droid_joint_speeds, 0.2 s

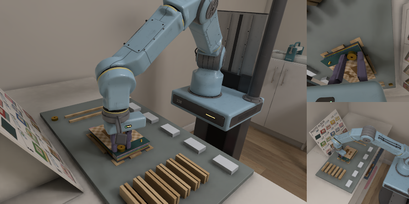R joints -25 54 -20 79 5 59 85, 654 149 58, 0 0 -100, 98 -21 0, 28. Torso joints 504. Base. Camera 902 558 410, -61 -67 -41, -76 65 6

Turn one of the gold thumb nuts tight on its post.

[0.26, -0.06, 0.54, -0.02, -0.53, -0.09, -1.64, 0.61, 0.000, 0.000, 0.000, 0.00]
